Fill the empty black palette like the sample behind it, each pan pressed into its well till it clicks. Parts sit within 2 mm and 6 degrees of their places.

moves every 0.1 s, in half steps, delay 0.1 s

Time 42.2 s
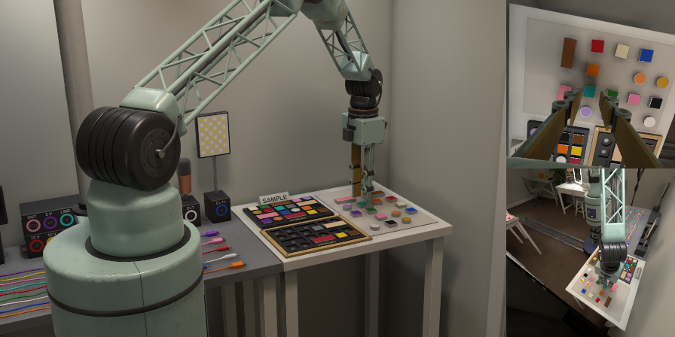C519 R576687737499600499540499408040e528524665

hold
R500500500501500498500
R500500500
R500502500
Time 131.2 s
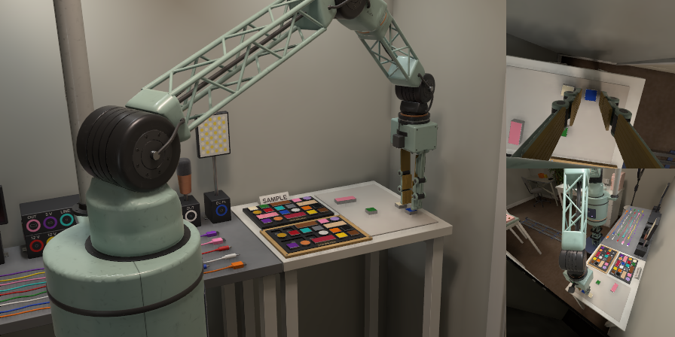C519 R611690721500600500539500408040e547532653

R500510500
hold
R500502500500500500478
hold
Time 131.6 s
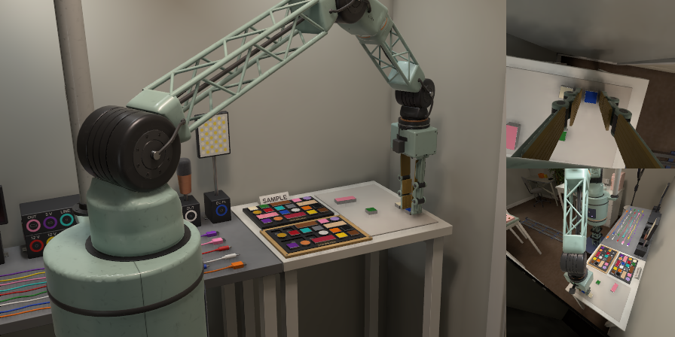C519 R611693721500600500539500408040e548535654

hold
hold
hold
hold
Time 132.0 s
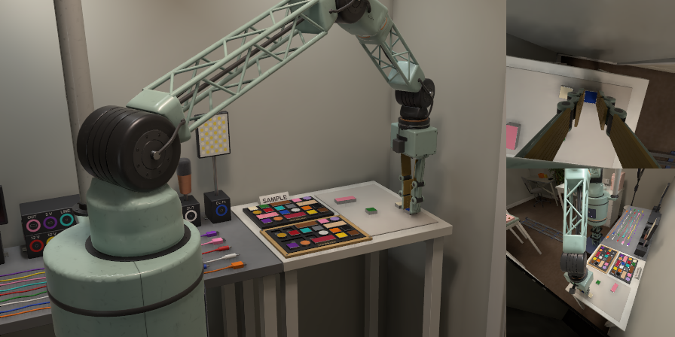C519 R611692721500600500539500408027e548535654

R500498500
R500488500
R497476500
R489470494
R477474487
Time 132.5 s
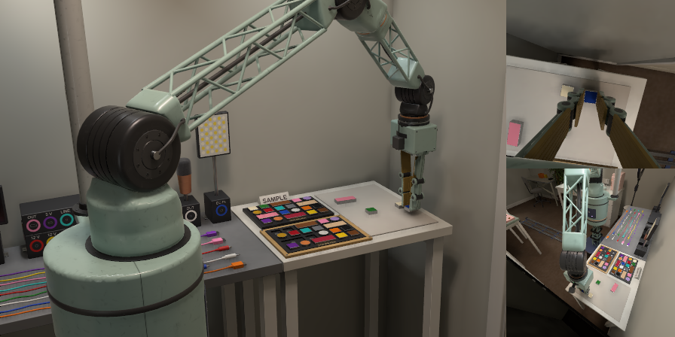C519 R611689721500600500539500408027e547533653

R458484479
R441492471
R426496461499502502500
R417498457
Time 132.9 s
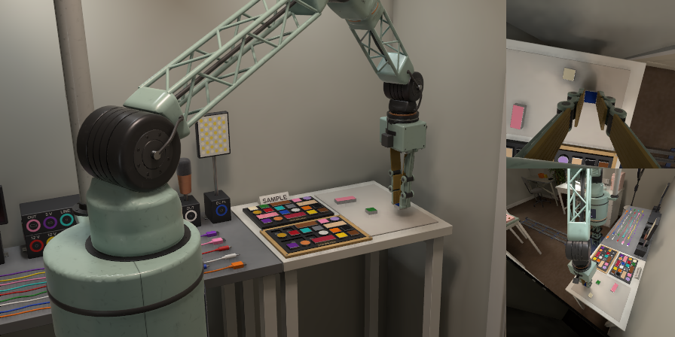C519 R600686716501600501539500408027e543522652

R414498454
R414500454
R413500456
R411500454
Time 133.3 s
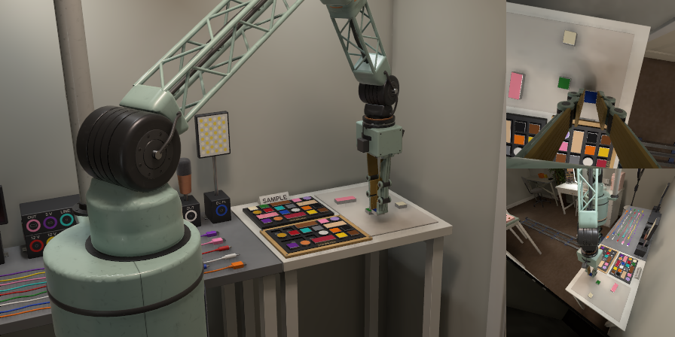C519 R582686706501600501538501408027e535509650

R412500453
R414498454497502503500
R413500456
R411500454
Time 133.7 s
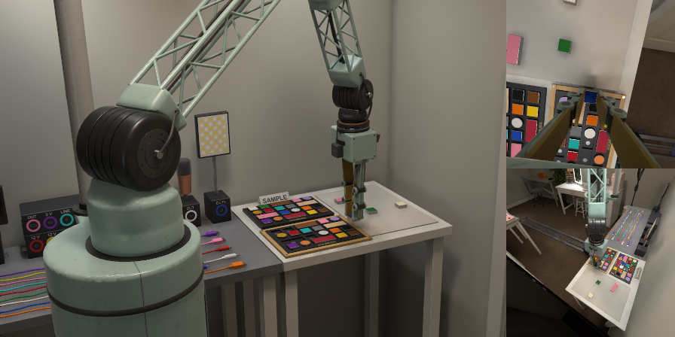C519 R563686696502600502538501407027e527500649

R413500456
R415500455
R424502460
R437504467497502503500
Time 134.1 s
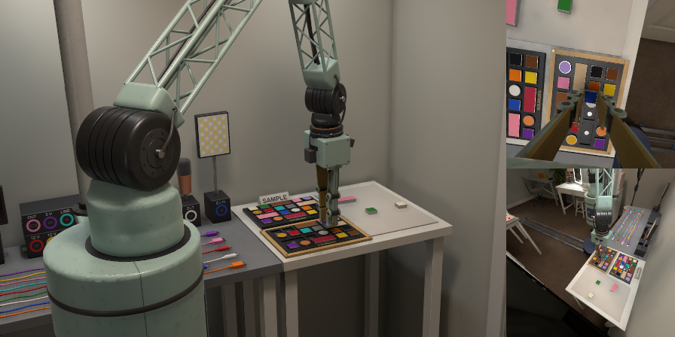C519 R544686687501600501538501407027e519492650

R453504475
R468506482
R479506488
R489506494
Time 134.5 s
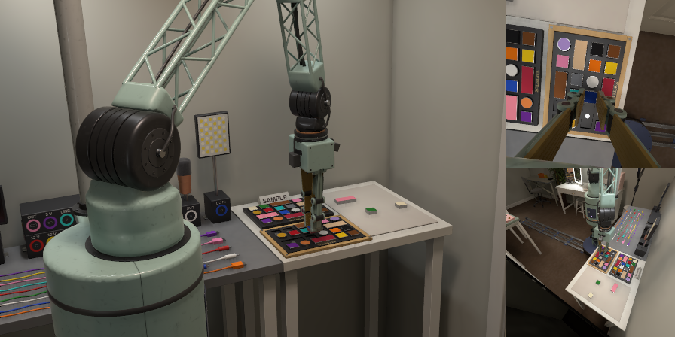C519 R534687682501600501537500407027e514490651

R496504499499500502500
hold
R500500500
hold
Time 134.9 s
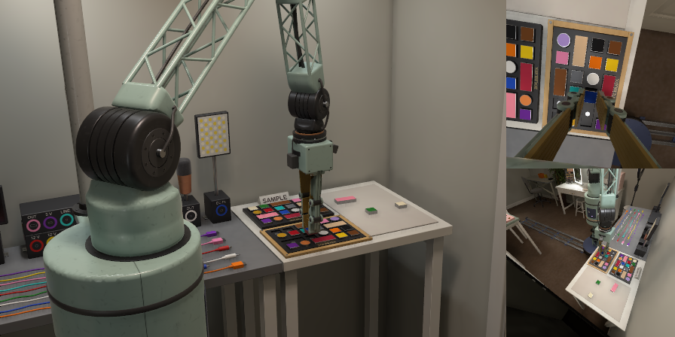C519 R533688681500600500537500407027e514491651

R500502500
R500510500
R502518501
R502518501
R502512501500500500510
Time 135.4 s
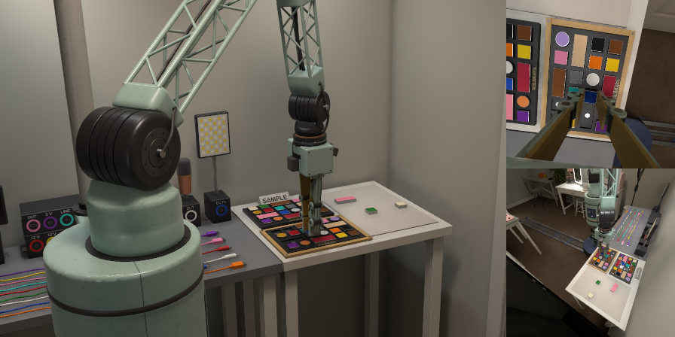C519 R533690681500600500537500407027e515492652

R500504500500500500505
hold
hold
hold
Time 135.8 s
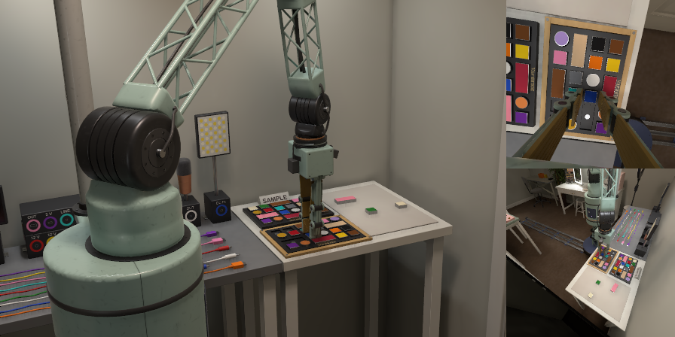C519 R534691681500600500537500407032e515494653

hold
hold
R500496500
R500494500500500500484
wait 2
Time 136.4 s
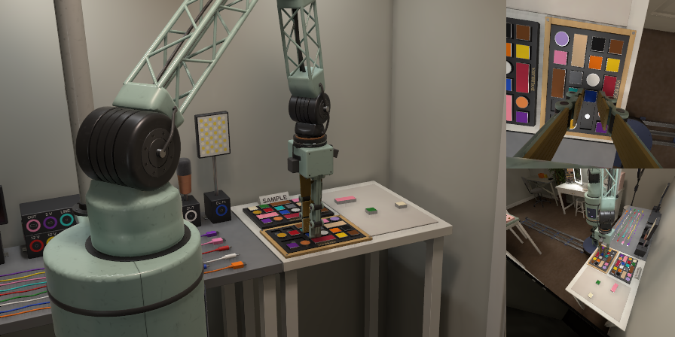C519 R533690681500600500537500407032e515493653

hold
hold
R500504500
R500512500
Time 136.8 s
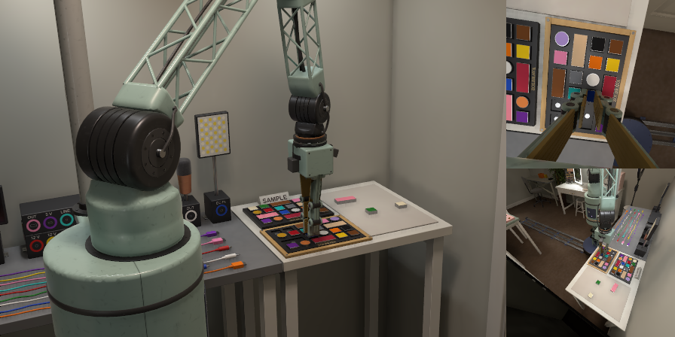C519 R534690681500600500537500407016e515493653

R502522501
R502528501
R500530500
R500530500500500500500
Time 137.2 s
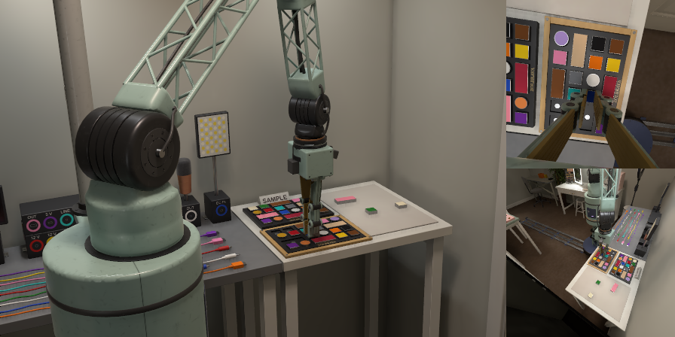C519 R534692681500600500537500407016e515494653

hold
hold
R500512500
R500494500
R500480500
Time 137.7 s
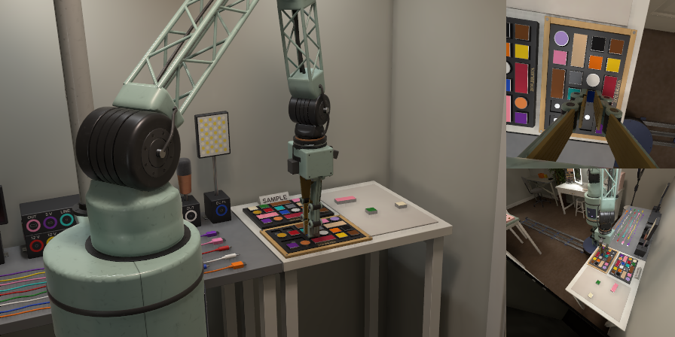C519 R534691681500600500537500407016e515494653

R502472501500500500524
R509476508
R519484518500502500500
R535492530500504500500
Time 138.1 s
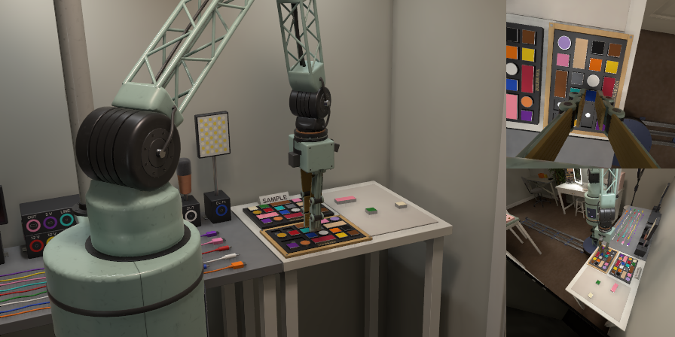C519 R535687682500600500537500407029e514490651

R547498543
R562502554500502500500
R568502562500502500500
R571500565501502498500
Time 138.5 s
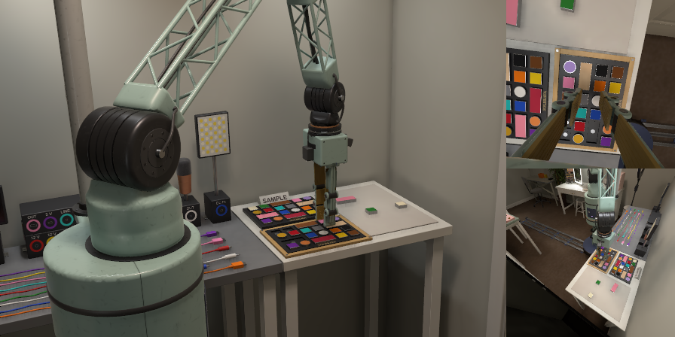C519 R546686692499600499535500406040e517494651

R571502565501504498500
R573500566
R573502566503502497500
R573502566
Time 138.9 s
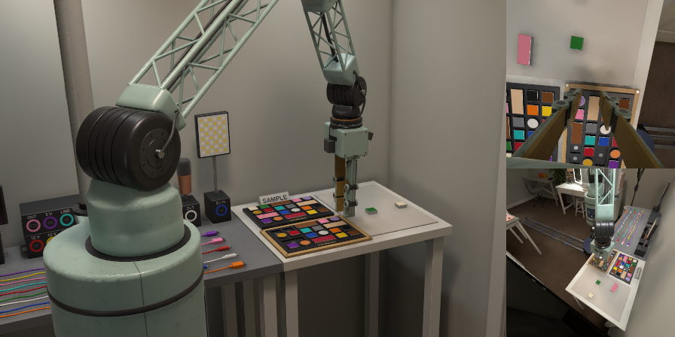C519 R562686706498600498533499405040e523502654

R571502562505502497500
R565502557505504497500
R554504548
R540506537503502497500
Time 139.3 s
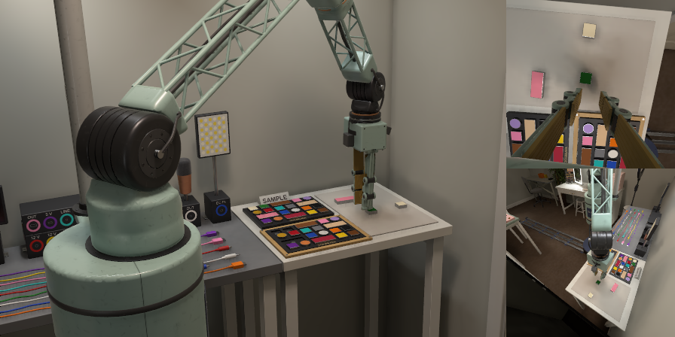C519 R576686719499600499531499405040e529512657

R528508525503502497500
R517508517
R510510510
hold
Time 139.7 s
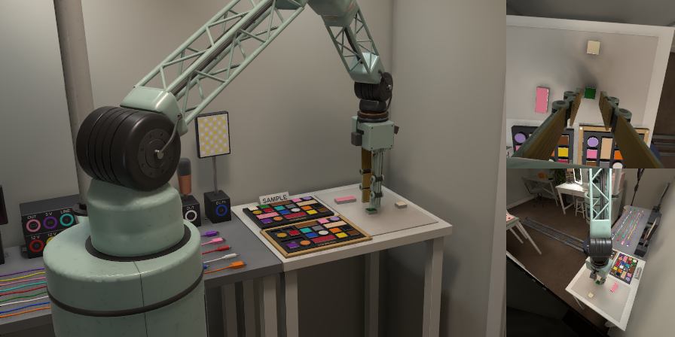C519 R582688724499600499530499405040e532519659

hold
hold
R500500500
R500502500
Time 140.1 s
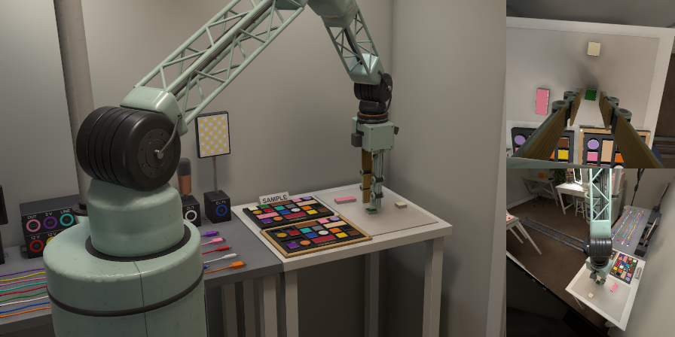C519 R582688725500600500530500405040e532519659

R500514500
R498526499
R498524499
R500512500
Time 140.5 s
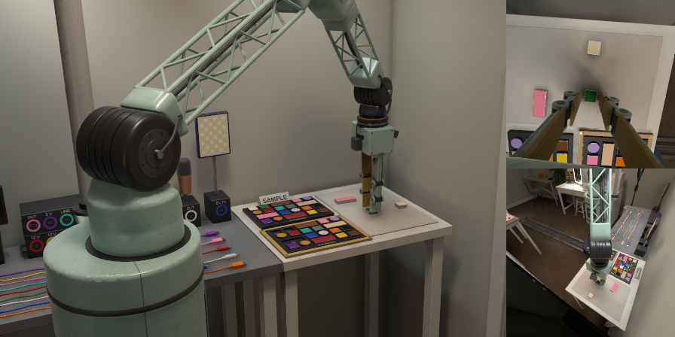C519 R582692724500600500530500405040e533521660

R500502500
hold
R500500500500500500478
hold
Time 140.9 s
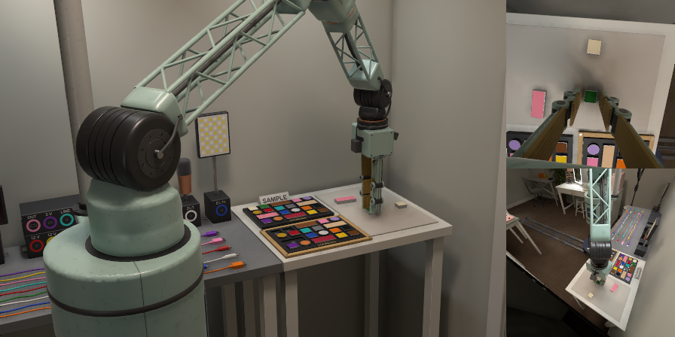C519 R582692724500600500530500405040e533522660

hold
hold
hold
hold
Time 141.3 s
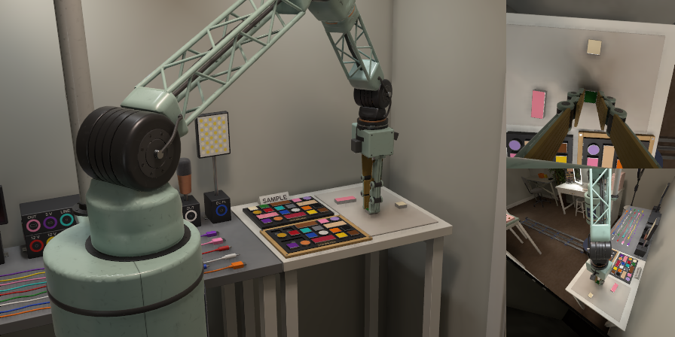C519 R582692724500600500530500405027e533522660

R500498500
R500488500
R497476497
R487472494500498500500
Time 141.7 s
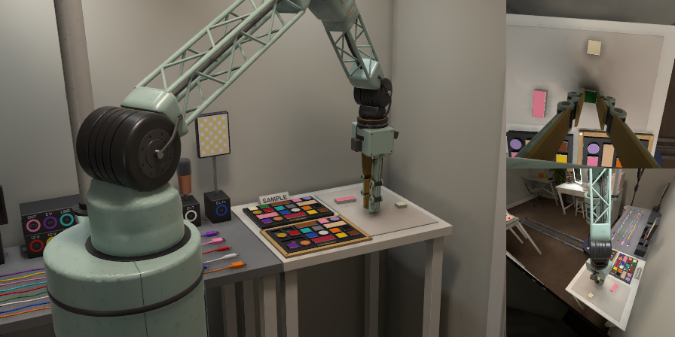C519 R582691724500600500530500405027e533521660

R475476490
R455484479
R437490470499498502500
R422494463499496502500
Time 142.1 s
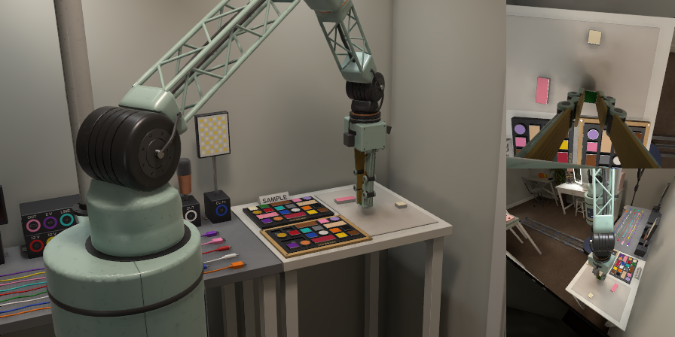C519 R574687721500600501531500405027e529514658

R411498457
R404500457496498502500
R403500455496498502500
R404500457497498503500
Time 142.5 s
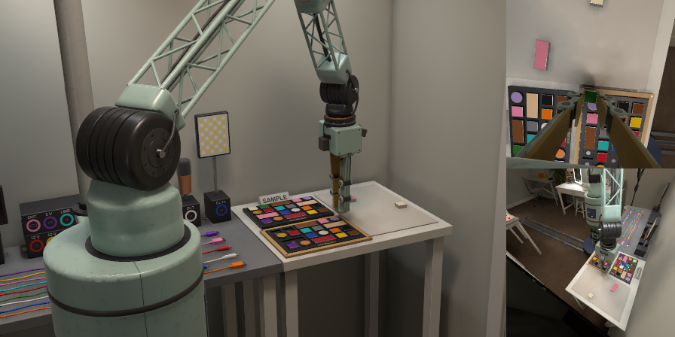C519 R555686712501600501533500405027e520504658

R405500455497496503500
R405500455
R407500456497498503500
R418500462497498503500
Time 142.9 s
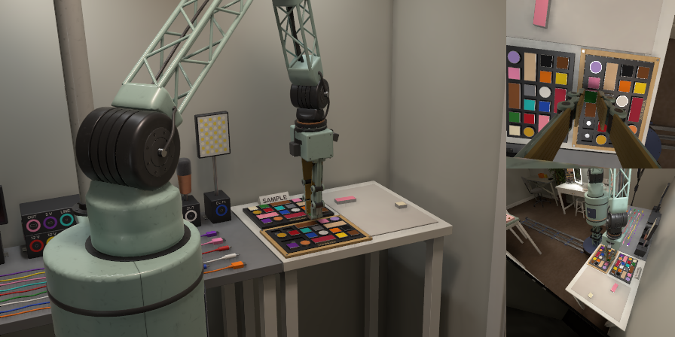C519 R534686703502600501535501406027e510495658

R431502468
R449504477496498505500
R464506484497496503500
R478508490
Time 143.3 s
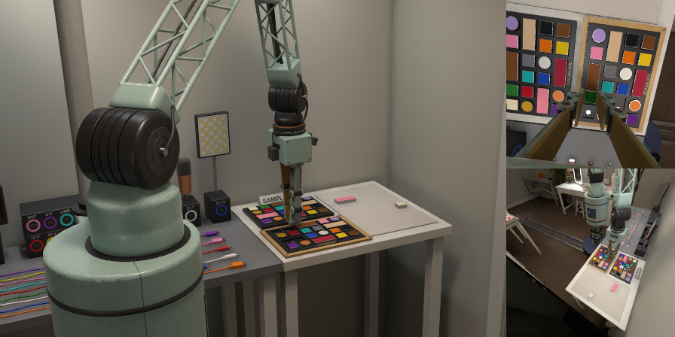C519 R521686696501600500536500407027e502491659

R488506493
R495504496
hold
hold
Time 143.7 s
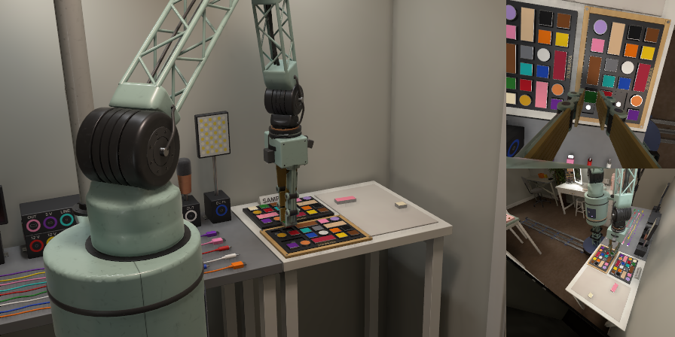C519 R518688695500600500537500407027e500492660

hold
R500510500
R500520500
R502520501
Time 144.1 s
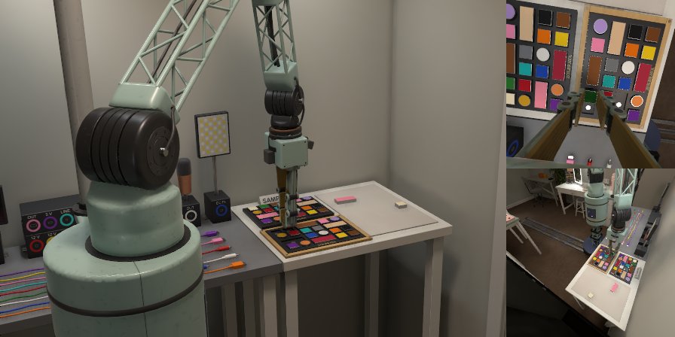C519 R518689695500600500537500407027e501492660

R502510501500502500510
R500504500500502500505
hold
hold
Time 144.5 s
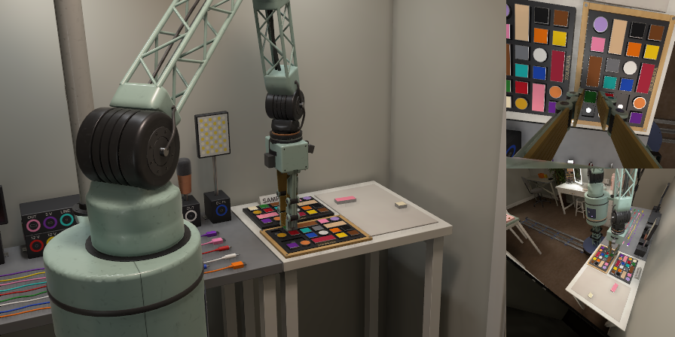C519 R518691695500600500536500407036e502495662

hold
hold
hold
hold
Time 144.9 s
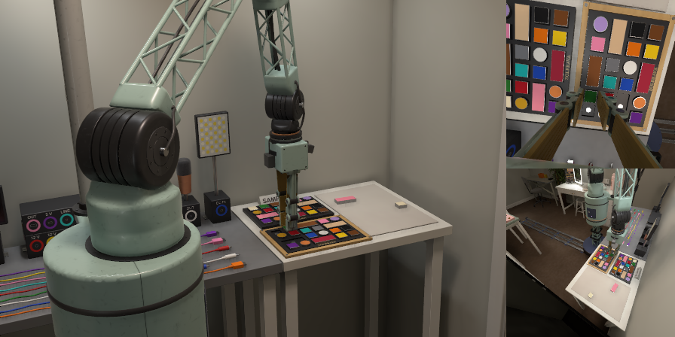C519 R518691695500600500536500407032e501495662

R500500500
R500496500
R500494500500500500484
R500494500
hold
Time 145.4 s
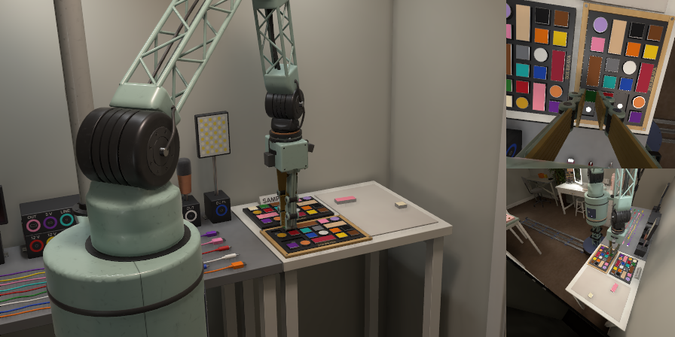C519 R518690695500600500536500407017e501494661

hold
R500502500
R500506500
R500512500
R500522500
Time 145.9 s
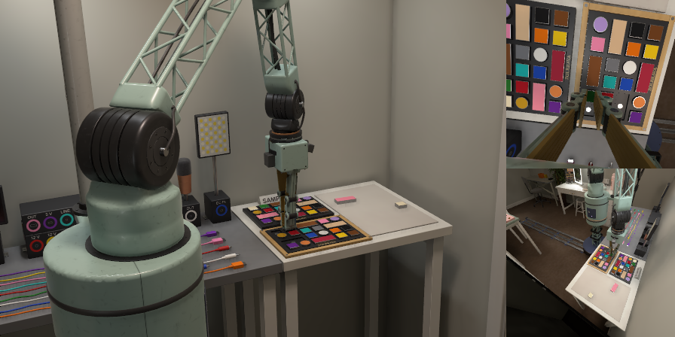C519 R518691695500600500536500407016e501494661

R500528500
R500530500
hold
hold
R500512500
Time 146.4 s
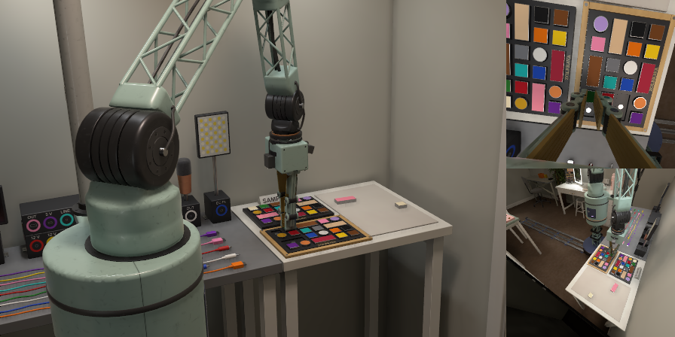C519 R518692695500600500536500407016e502495662

R500494500
R500480500
R502472501500500500524
R510476510
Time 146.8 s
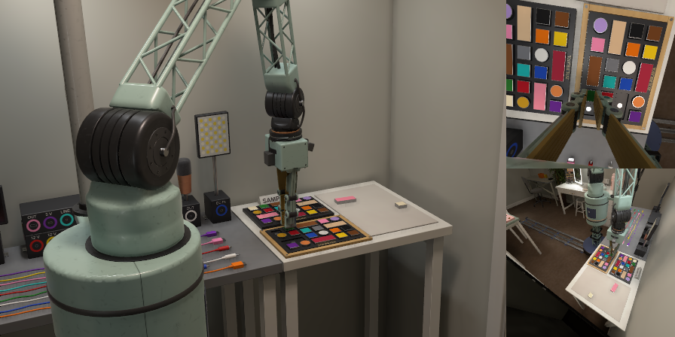C519 R518689695500600500536500407016e501494661

R518484522500502500500
R533492539500504500500
R547498553
R559502567500502500500
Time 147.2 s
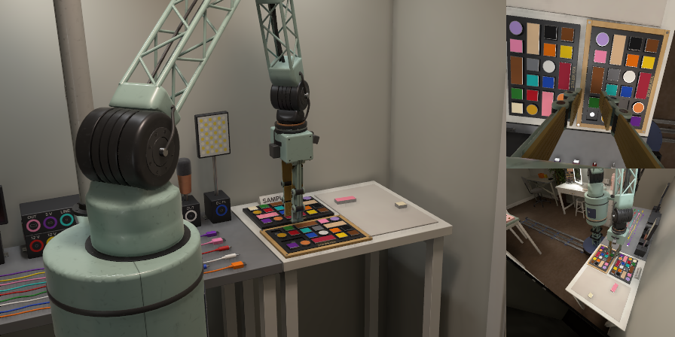C519 R523686701500600500535500406040e502492660

R567500577500504500500
R571500580503504500500
R573502582504504498500
R570502582
